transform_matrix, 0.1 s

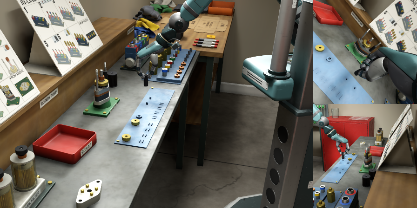R 234 549 932, 0 0 -100, 33 94 0, 8, tips 16 36 123, 22 59 125, 4 59 125. Base. Camera -1128 938 1472, 86 -28 -42, -29 -96 3
matrix: -0.945 0.328 0.001 0.234 0.328 0.945 0.004 0.549 0.000 0.004 -1.000 0.932; gripper: 0.008; thumb: 0.016 0.036 0.123; index: 0.022 0.059 0.125; middle: 0.004 0.059 0.125
base: 0.000 0.000 0.000

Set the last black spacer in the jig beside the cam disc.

matrix: -0.951 0.310 -0.001 0.232 0.310 0.951 -0.001 0.576 0.001 -0.001 -1.000 0.975; gripper: 0.000; thumb: 0.017 0.047 0.119; index: 0.021 0.050 0.122; middle: 0.004 0.055 0.123
